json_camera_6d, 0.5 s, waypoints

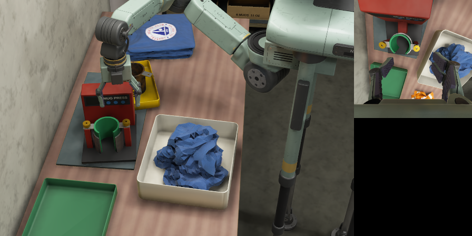R -169 -50 1734, 2 73 68, 99 -10 8, 90. Base. Camera 1354, -2 -73 -68
{"arm": {"position": [-0.169, -0.050, 1.734], "rotation": [-0.130, -0.672, 0.729, 0.991, -0.101, 0.083], "gripper": 0.090}, "base": [0.000, 0.000, 0.000]}

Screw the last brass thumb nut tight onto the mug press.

{"done": true}
